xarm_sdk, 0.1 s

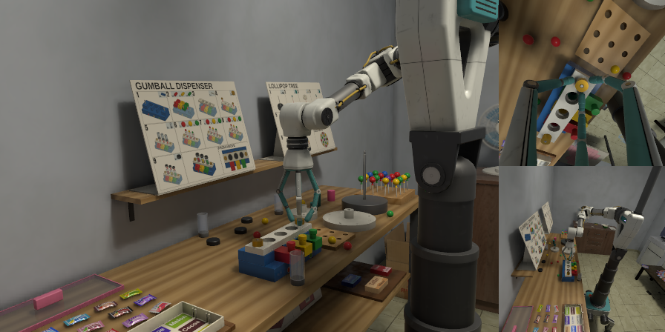R 429 -73 891, -1 0 -100, -98 -18 1, 35, tips 0 -24 199, 21 11 200, -21 12 200. Base. Camera -308 808 1235, 72 -68 -16, -69 -72 -4
arm.set_servo_cartesian([429.0, -72.7, 891.1, 179.5, 0.0, -79.9])
arm.set_gripper_position(168)
arm.move_thumb(0.0, -23.9, 199.4)
arm.move_index(20.6, 11.5, 199.8)
arm.move_middle(-20.7, 11.8, 199.7)
base.move(0.0, 0.0, 0.0)

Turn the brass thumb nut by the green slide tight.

arm.set_servo_cartesian([429.2, -72.6, 891.0, 179.8, 0.2, -44.6])
arm.set_gripper_position(169)
arm.move_thumb(0.0, -23.9, 199.3)
arm.move_index(19.9, 11.2, 199.8)
arm.move_middle(-20.4, 11.5, 199.7)
base.move(0.0, -0.1, 0.0)
